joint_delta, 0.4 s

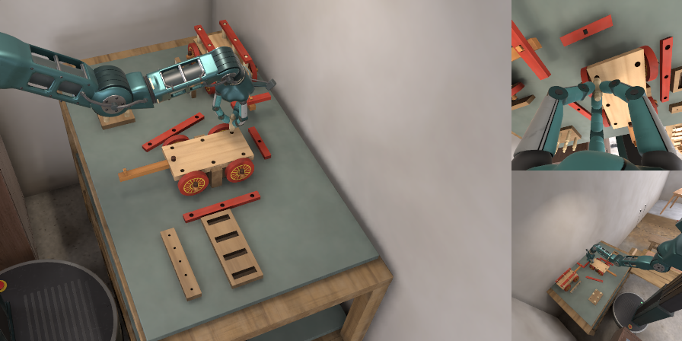R joints 0 47 53 26 -71 137, 669 46 945, -1 0 -100, -75 -66 1, 10, tips 0 -12 152, 12 7 152, -12 7 153. Torso joints 737. Base. Camera 235 -985 2040, 29 58 -76, 92 -37 7

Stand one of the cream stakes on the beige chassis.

R499500495500505497490t500510495i486494492m514491492 B500500500
